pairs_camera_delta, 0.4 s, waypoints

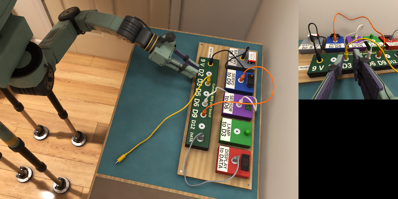R 146 -105 1002, 85 50 17, -36 78 -51, 21. Base. Camera 1786, -1 -48 -88

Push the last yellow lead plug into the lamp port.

position x=-55 y=+10 z=-90 rotation rx=-9.0 ry=-20.7 rz=+6.4 | base forward=-1 left=+0 turn_left=+0.0
